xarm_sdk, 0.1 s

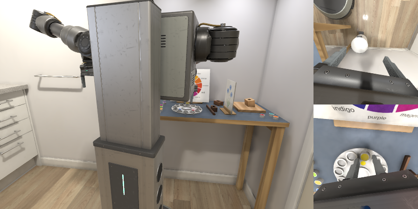R 596 -97 860, 0 0 -100, 48 -88 0, 38. L 343 533 973, 0 0 -100, 0 100 0, 110. Base. Camera -554 -239 1170, 91 30 -28, 32 -95 0
right.set_servo_cartesian([595.9, -97.1, 860.2, -180.0, 0.0, 28.6])
right.set_gripper_position(294)
left.set_servo_cartesian([342.9, 532.5, 973.4, -179.9, 0.0, 180.0])
left.set_gripper_position(850)
base.move(0.0, 0.0, 0.0)

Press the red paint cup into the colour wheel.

right.set_servo_cartesian([574.6, -120.6, 883.0, -180.0, 0.0, 28.5])
left.set_servo_cartesian([342.6, 532.3, 973.5, -180.0, 0.0, 180.0])
